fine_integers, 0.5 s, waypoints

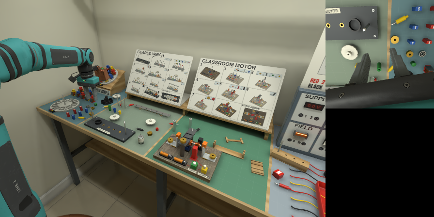R 636 105 133, 0 -1 -100, 9 100 -1, 39. Camera -124 -495 558, 85 21 -49, 25 -97 1
63573,10491,13350,1384,31379,-102,3924

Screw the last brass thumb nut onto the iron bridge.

65260,15014,6438,-3724,31189,-71,3924
